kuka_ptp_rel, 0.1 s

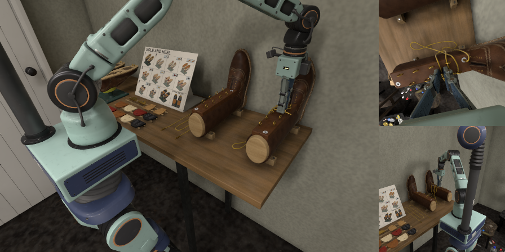R joints 35 49 1 67 1 65 -125, 548 -342 163, 1 3 -100, 100 1 1, 13. Torso joints 438. Base. Camera -147 -558 534, 60 59 -54, 66 -75 -8

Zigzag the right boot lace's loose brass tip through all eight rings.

PTP_REL {A1 -0.02, A2 -0.02, A3 0.00, A4 -0.14, A5 -0.01, A6 0.16, A7 0.04}
GRIP(20.8)
